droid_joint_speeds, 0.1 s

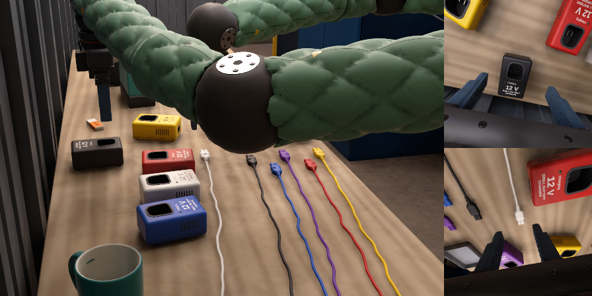R joints 87 3 -92 80 -110 99 -56, 819 197 93, 22 -25 -94, 74 67 0, 46. L joints 79 34 -70 66 76 -99 76, 994 302 122, -1 0 -100, -72 69 1, 92. Torso joints 647. Camera 232 1052 479, 50 -77 -39, -84 -54 0

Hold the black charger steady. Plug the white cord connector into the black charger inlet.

[-0.04, -0.01, -0.03, -0.05, -0.04, -0.06, -0.02, 0.58, -0.06, -0.01, -0.01, -0.02, -0.03, 0.07, -0.01, 0.16, -0.004]
